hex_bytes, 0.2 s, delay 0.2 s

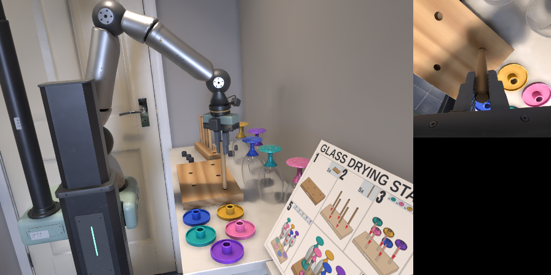R 29 318 926, 0 100 0, 81 0 -59, 15. Base. Camera 489, -2 28 96, 100 8 0

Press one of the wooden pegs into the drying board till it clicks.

7FF80083A800800800FF7800800800
